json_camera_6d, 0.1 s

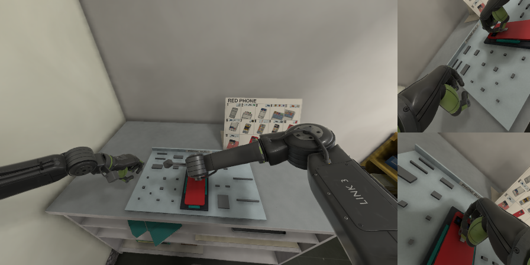R -18 191 624, -2 78 62, 7 -62 78, 0, tips 18 40 103, 20 51 105, 7 44 63, -10 41 57, -22 41 52. L -270 184 562, 0 79 61, -49 53 -69, 5, tips 17 -32 107, 18 -61 108, 6 -43 75, -10 -40 67, -21 -39 60. Base. Camera 560, 0 -80 -61
{"right": {"position": [-0.018, 0.191, 0.624], "rotation": [-0.997, -0.059, 0.042, 0.070, -0.622, 0.780], "gripper": 0.000, "thumb": [0.018, 0.040, 0.103], "index": [0.020, 0.051, 0.105], "middle": [0.007, 0.044, 0.063], "ring": [-0.010, 0.041, 0.057], "little": [-0.022, 0.041, 0.052]}, "left": {"position": [-0.270, 0.184, 0.562], "rotation": [0.869, 0.301, -0.392, -0.494, 0.534, -0.686], "gripper": 0.005, "thumb": [0.017, -0.032, 0.107], "index": [0.018, -0.061, 0.108], "middle": [0.006, -0.043, 0.075], "ring": [-0.010, -0.040, 0.067], "little": [-0.021, -0.039, 0.060]}, "base": [0.000, 0.000, 0.000]}

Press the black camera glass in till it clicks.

{"right": {"position": [-0.017, 0.202, 0.626], "rotation": [-0.998, -0.047, 0.049, 0.067, -0.604, 0.794], "gripper": 0.000, "thumb": [0.020, 0.056, 0.097], "index": [0.023, 0.037, 0.098], "middle": [0.007, 0.044, 0.063], "ring": [-0.010, 0.041, 0.057], "little": [-0.021, 0.042, 0.051]}, "left": {"position": [-0.270, 0.184, 0.564], "rotation": [0.869, 0.300, -0.393, -0.495, 0.531, -0.688], "gripper": 0.005, "thumb": [0.017, -0.032, 0.107], "index": [0.018, -0.061, 0.108], "middle": [0.006, -0.044, 0.075], "ring": [-0.010, -0.041, 0.066], "little": [-0.021, -0.039, 0.060]}, "base": [0.000, 0.000, 0.000]}
